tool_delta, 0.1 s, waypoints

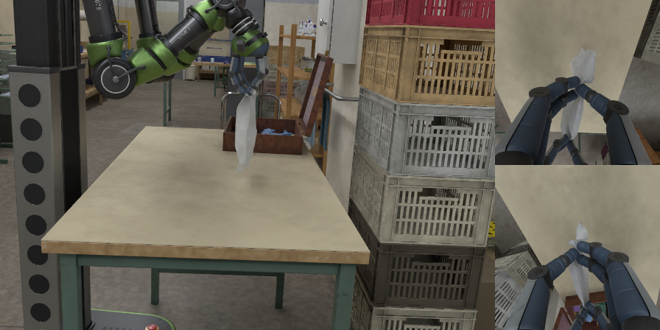R 5 154 1429, 0 100 0, -99 0 17, 0, tips 0 -7 147, 12 8 147, -12 5 147. L 18 154 1574, 0 100 -1, 100 0 -2, 0, tips 0 7 146, 12 -5 147, -12 -5 147. Base. Camera 1286, 1 25 97, 100 -5 0

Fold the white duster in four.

R500501500t500518491i500486494m500488495 L500500500501500501501t500485493i500512495m500512495 B500500500
